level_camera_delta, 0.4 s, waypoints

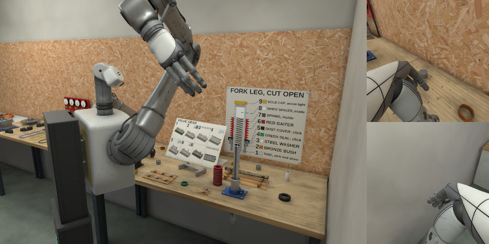R 34 56 709, 65 67 35, 11 37 -92, 104, tips 9 -10 133, 25 112 135, 7 113 135, -11 113 131. L -259 671 1919, 48 83 29, 52 0 -85, 35, tips 13 -15 134, 17 -87 136, 7 -47 80, -11 -44 71. Base. Camera 741, 0 26 97, 100 0 0

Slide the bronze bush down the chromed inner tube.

R501500500500500500500 L546501501500500500501t500501499m500500500r500500500 B500500501
